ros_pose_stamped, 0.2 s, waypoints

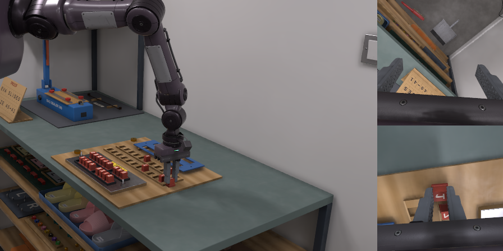R 166 -596 36, -1 0 -100, -69 73 1, 19. L 442 319 364, 0 0 -100, 0 100 0, 110. Base. Camera -1256 -801 683, 95 10 -31, 13 -99 5
right_pose: {position: {x: 0.1663, y: -0.5957, z: 0.0356}, orientation: {x: 0.369, y: -0.930, z: -0.002, w: 0.002}}
right_gripper: {position: 0.0188}
left_pose: {position: {x: 0.4424, y: 0.3189, z: 0.3644}, orientation: {x: 0.000, y: -1.000, z: -0.001, w: 0.000}}
left_gripper: {position: 0.1100}
base: {forward: 0.0000, left: 0.0000, turn_left: 0.000}

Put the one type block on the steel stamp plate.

right_pose: {position: {x: 0.1663, y: -0.5949, z: 0.0625}, orientation: {x: 0.369, y: -0.930, z: -0.001, w: 0.002}}
right_gripper: {position: 0.0000}
left_pose: {position: {x: 0.4426, y: 0.3187, z: 0.3643}, orientation: {x: 0.000, y: -1.000, z: 0.000, w: 0.000}}
base: {forward: 0.0000, left: 0.0001, turn_left: 0.000}
